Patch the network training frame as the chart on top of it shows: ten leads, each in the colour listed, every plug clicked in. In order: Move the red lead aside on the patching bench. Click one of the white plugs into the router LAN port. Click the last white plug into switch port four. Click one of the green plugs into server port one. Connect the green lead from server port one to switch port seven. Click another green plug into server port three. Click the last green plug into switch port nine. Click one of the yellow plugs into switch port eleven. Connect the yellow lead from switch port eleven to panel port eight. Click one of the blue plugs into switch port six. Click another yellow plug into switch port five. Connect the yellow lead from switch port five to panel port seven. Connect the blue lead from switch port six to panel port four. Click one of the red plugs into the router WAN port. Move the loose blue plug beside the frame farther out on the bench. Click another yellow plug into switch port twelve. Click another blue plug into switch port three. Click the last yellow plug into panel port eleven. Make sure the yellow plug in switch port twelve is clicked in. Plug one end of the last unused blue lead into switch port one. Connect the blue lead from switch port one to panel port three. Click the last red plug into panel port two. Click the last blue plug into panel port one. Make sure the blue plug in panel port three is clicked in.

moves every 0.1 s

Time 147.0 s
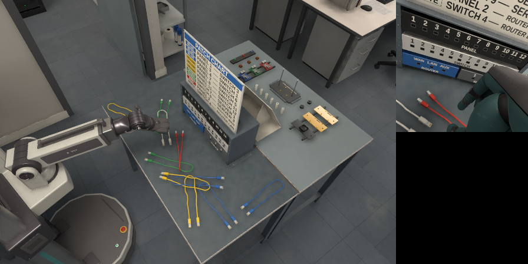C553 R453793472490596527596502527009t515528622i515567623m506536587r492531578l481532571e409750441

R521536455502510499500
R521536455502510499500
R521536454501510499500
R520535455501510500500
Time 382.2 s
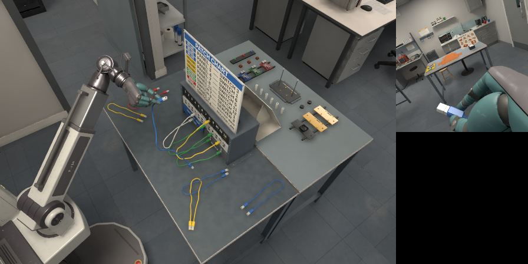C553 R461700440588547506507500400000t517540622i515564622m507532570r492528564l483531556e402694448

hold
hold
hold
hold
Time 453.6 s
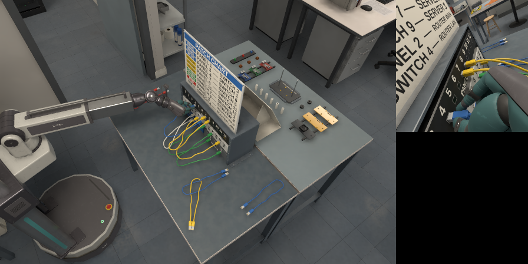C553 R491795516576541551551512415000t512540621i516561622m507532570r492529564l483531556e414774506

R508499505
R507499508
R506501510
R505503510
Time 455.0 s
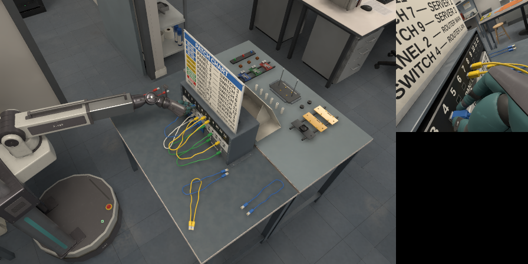C553 R492795517575540552556503417000t513540621i516562622m507532570r492529564l483531556e414776505

hold
hold
R499500497t508539474i509457476l500500501
R499500496t506529484i507465484m500500503r499500502l500500502
R499499496t503507496i502487497m499502511r499501506l500501509
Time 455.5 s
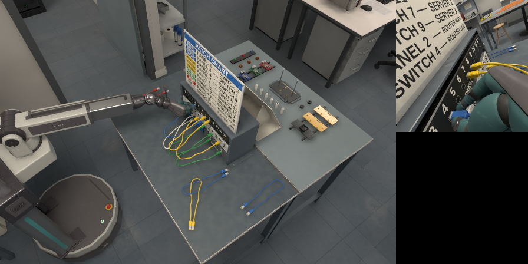C553 R492795517575541552556503417000t513539621i516561622m507532571r492529564l483531557e413776505

R498498496t502490500i499504500m499502509r499502513l500500510
R496498496t502489500i499507501m499503512l500501511
R494496495t502490500i499509501m500503508r500502507
R487491494499500500500t500494501i499505501m500501505r500501503l500502504
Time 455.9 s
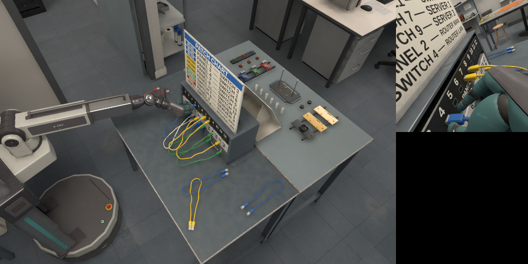C553 R490794515575541552555503417008t515528622i515567623m506535585r491531577l482531569e412775504

R477488497499500501500t500499500i500501500m500501502l500501502
R466496513497500504500
R460508530495500507500
R461518541494501508500
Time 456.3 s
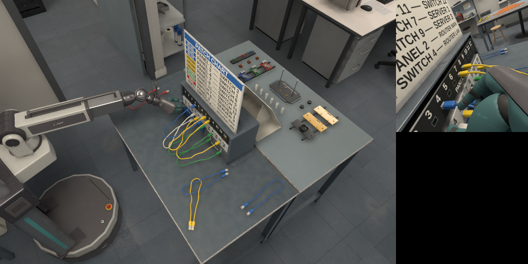C553 R476792520573547550555502417010t515527622i515568623m506536587r492531579l482532570e400771508

R464523544494501508500
R468526546495501507500
R471527547495501507500
R471528548495500507500
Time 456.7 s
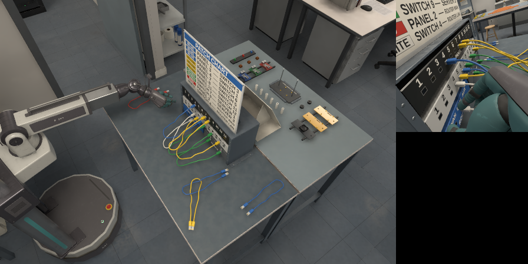C553 R463802536569556545553501415010t515527622i515568623m506536587r492531579l482532570e389776526

R471527547496500507500
R470526546496501507500
R470527546496500507500
R470527546495500507500
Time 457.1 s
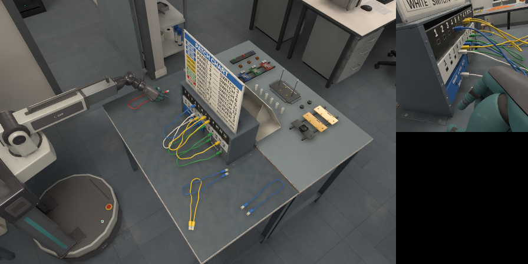C553 R448816559563567539552501415010t515527622i515568623m506536587r492531579l482532570e380783546

R471527545495501507500
R472528546496501507500
R473527545496500507500
R475523540496500506500
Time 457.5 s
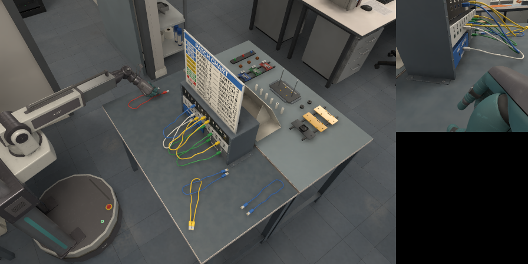C553 R434828579557575533551500414010t515527622i515568623m506536587r492531579l482532570e373790566

R479519532497500505500
R489511518499500504500
hold
hold
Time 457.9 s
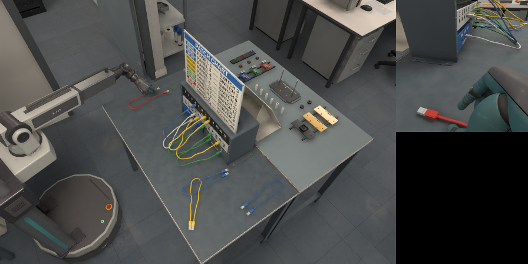C553 R428833588553579531551500414010t515527622i515568623m506536587r492531579l482532570e370793575

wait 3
R501500499
hold
R501500499
hold
hold
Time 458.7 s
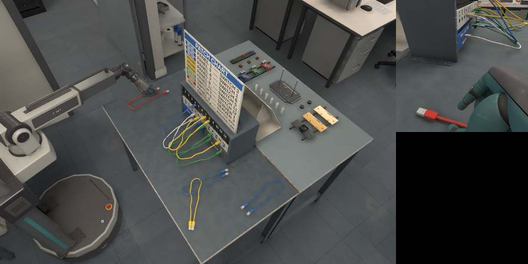C553 R429833587553579531551500414010t515527622i515568623m506536587r492531579l482532570e370792575

R511505504
R521510508500501500500
R526513510500502500500
R525513509
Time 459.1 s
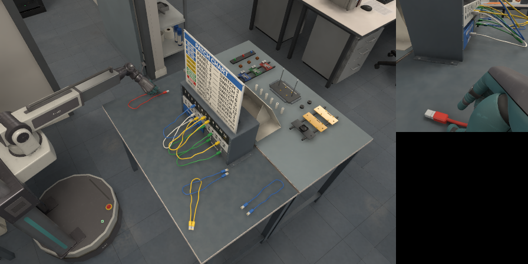C553 R436837590553579530550500413010t515527622i515568623m506536587r492531579l482532570e377796578

R520516507500501500500
R514519505
R507515503
R503507501
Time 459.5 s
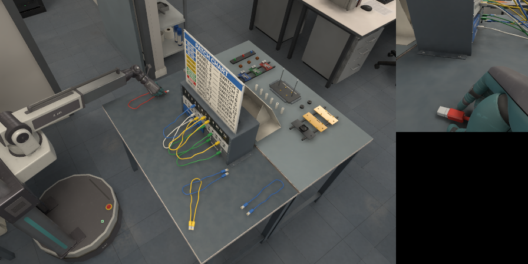C553 R442844593554579530549500413010t515527622i515568623m506536587r492531579l482532570e383802582

R501502499
R501502499t499500501
hold
hold
R501502500t498502500i500498500
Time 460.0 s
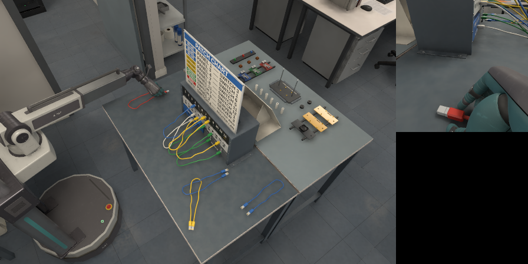C553 R442844593554579530549500413010t516527622i515568623m506536587r492531579l482532570e383802582

Rt498505500i500497500
Ri500496500
Rt499505500i501496500
Rt499506499i501495499
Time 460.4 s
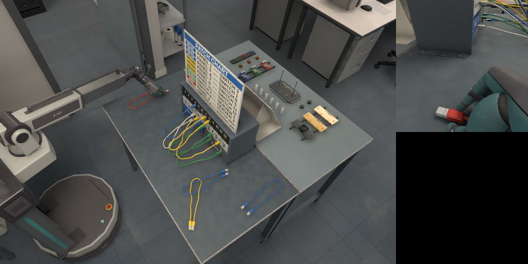C553 R442844593554579530549500413006t517529623i516564622m506536587r492531579l482532570e383802582

Rt499507499i501495499
Rt498507499
Rt498506499i499503500
Rt498506499i499504501
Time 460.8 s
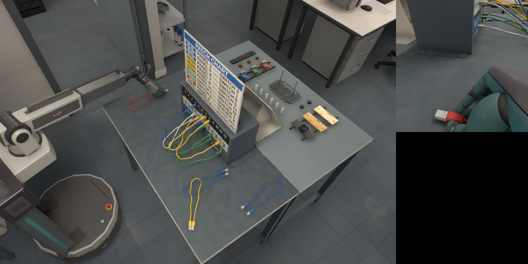C553 R442844593554579530549500413002t517532623i516560622m506536587r492531579l482532570e383802582

Rt498507499i499504501
hold
Rt497507499i500498500
Ri501496499
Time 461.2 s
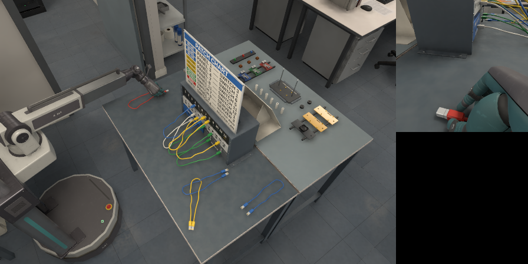C553 R442844593554579530549500413000t518535623i516564622m506536587r492531579l482532570e383802582

Rt498507499i501495499
Rt498503498i500499500r500500499
Rt499515494i501489498m500499498r500500497l501500499
Rt501526488i504478493m500498496r500499496l501499497
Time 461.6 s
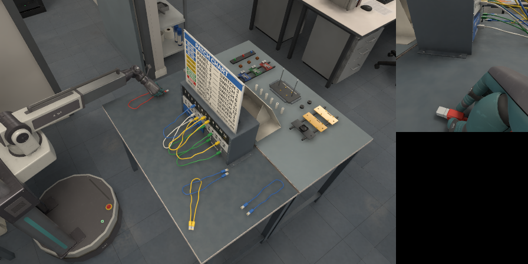C553 R442844593554579530549500413000t518536622i516562622m506536586r492531578l482532570e383802582

Rt502531483i506470488m500498496r500499496l502499496
R501502499m500498496r500499496l502499496
R501504499t502531484i503469487m501498496r500499496l502499496
R501501499m501499496r500499496l501499496
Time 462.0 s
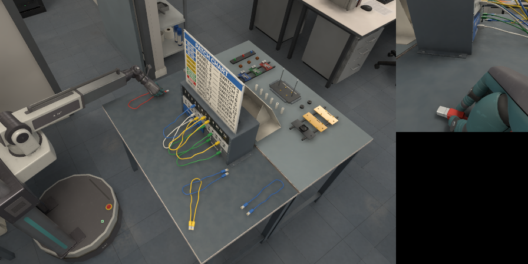C553 R442844593554579530549500413000t518538622i516561622m506534582r492530574l484531565e383803582

R501495499m500499496r500499496l501499496
R501487500m500499496r500499496
R501479500t501524489i503477492m500499496r500499496l500500498
R500477500t500516494i502486496m500499496r500499496l500500498
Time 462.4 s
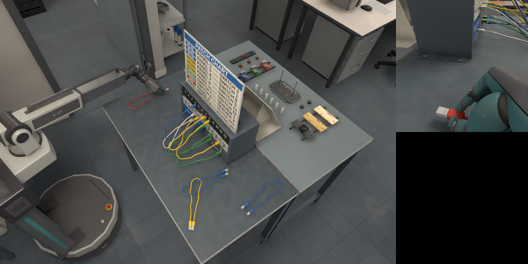C553 R442840593554579530549500413000t517538622i517560622m507533577r492529570l484529560e383798582

R500481500i499487496m500499496r500499496
R501487500t504517494i497487496m500500496r500500496l500501499
Rt505517493l500501499
hold
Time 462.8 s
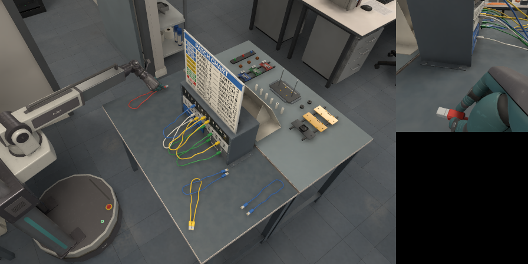C553 R442833593554579530549500413000t516537623i516561622m507532572r492528566l483530558e383793582

Ri502487496m500500498r500500497l500501499
hold
hold
R500499497500501500500
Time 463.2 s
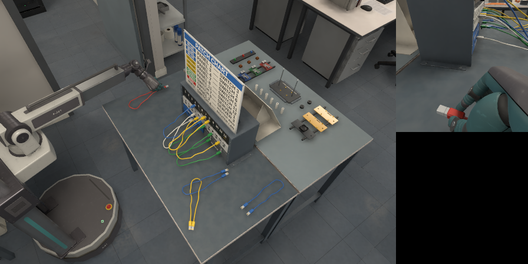C553 R442833593554579530549500413000t518538622i516562622m507532570r492528564l483531556e383793582

R499495484500503500500t501515494i502485496r500501498l501500501
R498492468500505500500
R497489455500506500500
R498487448500506500500
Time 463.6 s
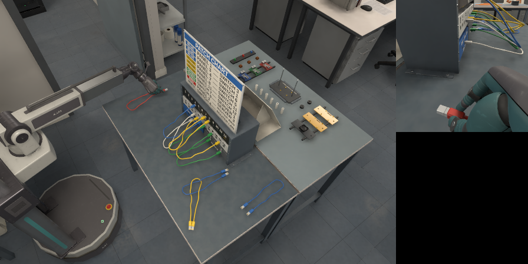C553 R441830580556579527543500410000t518538622i516562622m507532570r493529564l483531556e382790572

R503488445500505500500t501516493i502483495
R508490445t502519492i503480494r499500499
R512493445t502517493i503482495
R515494445499499500500t501515494i502486496
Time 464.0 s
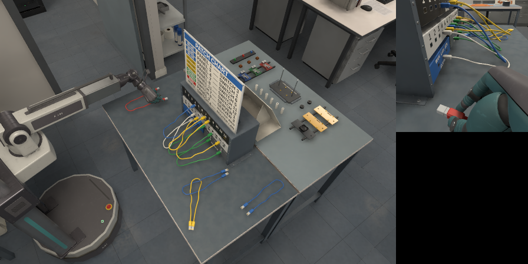C553 R444826556557579525539500408000t518537623i516560622m507532570r492529564l483531556e383786551

R517494446499498500500
R518495446500498500500
R521497448500497501500
R526500453500495502500t500518493i502486496
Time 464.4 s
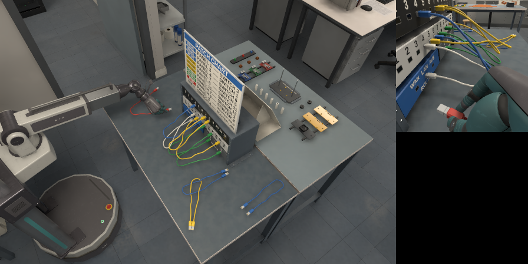C553 R452823532555579527543500410000t519537623i516560622m507532570r492529564l483531556e389783529

R537510471501494503500
R546518490502493504500t501521491i503482495
R545519505501494504500t501523489i504478493
R536516512t501526487i504475491
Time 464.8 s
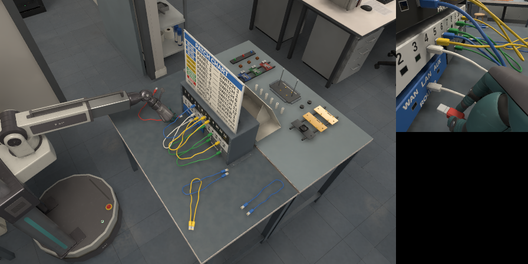C553 R470829525548581533552505414000t519537623i518560622m507532570r492529564l483531556e406787520

R520509510t502529485i504473489
Rt503532482i502470486
Rt504529485i503473489
R500500501t502520491i503482494
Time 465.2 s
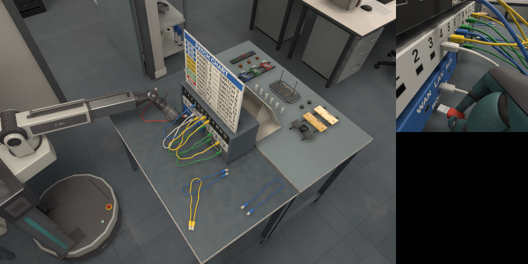C553 R475832527547582533552505415000t519538622i516560622m507532570r492529564l483531556e411789522

Rt501515494i502487497
Rt500516494
R500500501i502486496
R500500502
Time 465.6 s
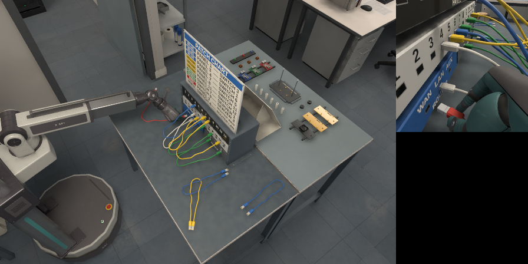C553 R475832528547581533552505415000t519537623i516561622m507532570r492529564l483531556e411789523

hold
hold
R500500500
Rt499515494
hold
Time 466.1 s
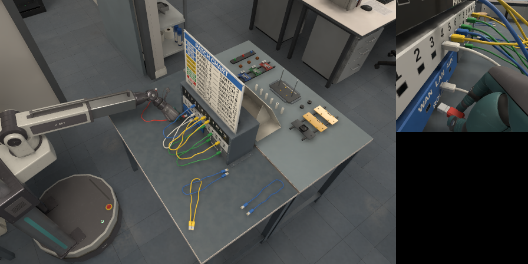C553 R475832528547581533552505415000t519538623i516561622m507532570r492529564l483531556e411789523

hold
R502501501499496500500t499513494i502487496
R504501502498492499500t499512495i502488497
R505501502498491499500
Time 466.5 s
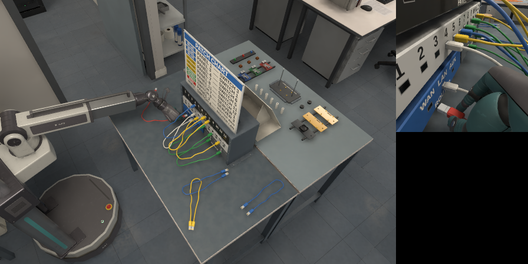C553 R475832528546582534555504417000t519538622i516561622m507532570r492529564l483531556e411789522

R504502502498491499500t499511496i502489498
R503501501498495499500
Rt499510496
Rt499511496i501491498
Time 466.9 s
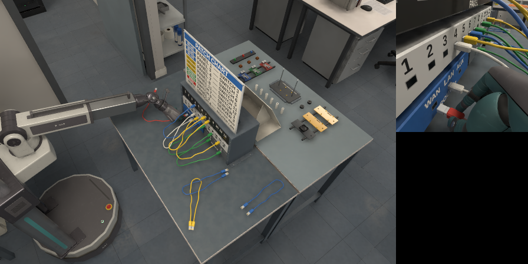C553 R476832529544582536563500422000t518537623i516561622m507532570r492529564l483531556e412790520

hold
hold
Ri501492498
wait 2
R502500502500499500500
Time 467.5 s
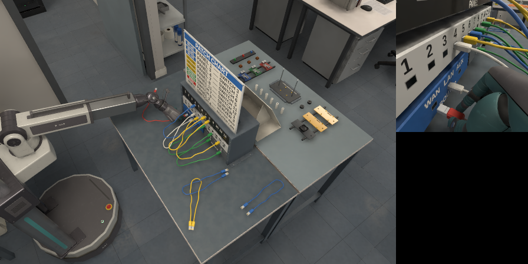C553 R476832529544582536563500422000t518537623i516561622m507532570r492529564l483531556e412790520

R504499504
R504499503
R502499502
R501500502
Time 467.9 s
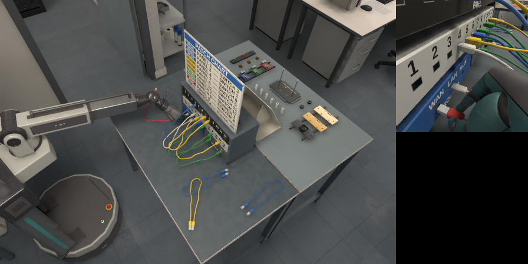C553 R478832530544582537564500423000t518537623i516561622m507532570r492529564l483531556e413790521

R501501502
R502502500
hold
R501500500
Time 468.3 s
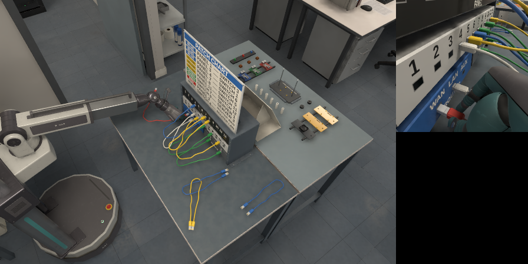C553 R478832530544582537564500423000t518537623i516561622m507532570r492529564l483531556e413790521

R501498500
R501498501
R500499502
R500500502
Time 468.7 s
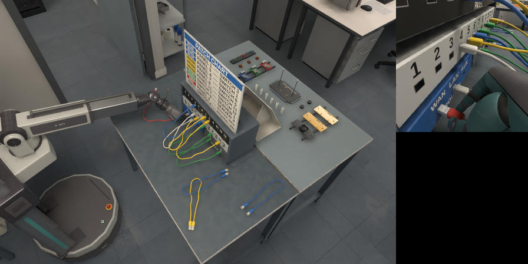C553 R478832530544582537564500423000t518537623i516561622m507532570r492529564l483531556e414790521

R501501502
R502502501
R502502500t500512496i501491498
R502500500i501492498
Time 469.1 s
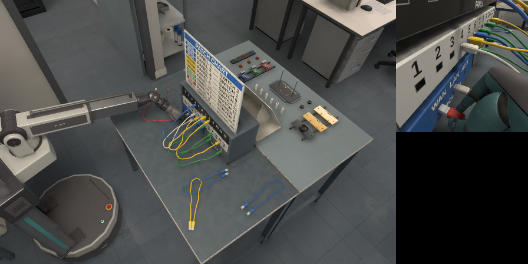C553 R479832530544582537564500423000t518537623i516561622m507532570r492529564l483531556e414790522

R501499501
Rt500513495i501491498
Rt501514494i502489497
R501500501t500511496i501492498
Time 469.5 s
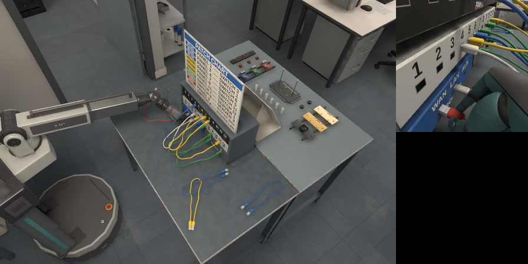C553 R479832531544582537564500423000t517537623i516561622m507532570r492529564l483531556e414790522

hold
R501500501500501500500t501513495i502487497m500500501l500500502
R501500502502505497500t502522490i504478493m500501502r500501500l501500503
R502499502504508493500t504532482i506467486
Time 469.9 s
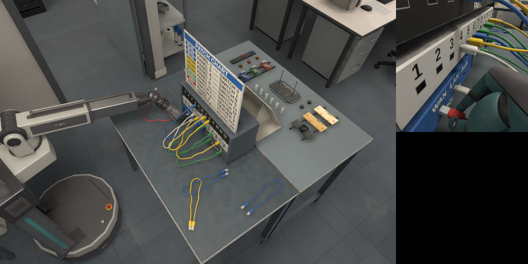C553 R479832531547581536561500421000t517538622i517561622m507532571r492529564l483531557e414790523

R501501501509506486500t505537477i507462481r500500499l501500501
R500504500515503478500t506540474i507459478m500500499
R500504500518501474500t508541472i509457475
R500504501518500475500i509457476
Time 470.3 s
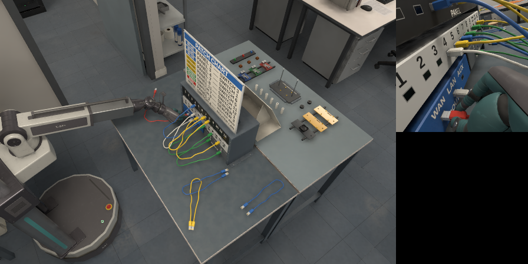C553 R479832531569556546556500417000t514539622i516561622m507533571r492529565l483531557e406802519

R501503502513500485500t508542471i509456475
R503502504506501496500m500500499
R504500505503502501500
R504499506503502502500
